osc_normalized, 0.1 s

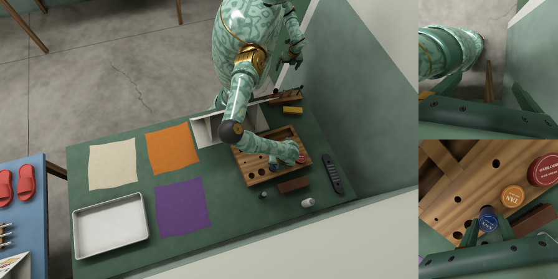R 310 -495 892, 0 1 -100, 98 19 0, 41. L 255 154 847, 0 0 -100, 93 36 0, 110. Base. Camera 106 -910 2000, -12 37 -92, 95 31 0

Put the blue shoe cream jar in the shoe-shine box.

[-0.001, 0.001, -0.015, 0.000, 0.000, 0.000, 0.40, 0.000, 0.000, 0.000, 0.000, 0.000, 0.000, -1.00, 0.000, 0.000, 0.000]
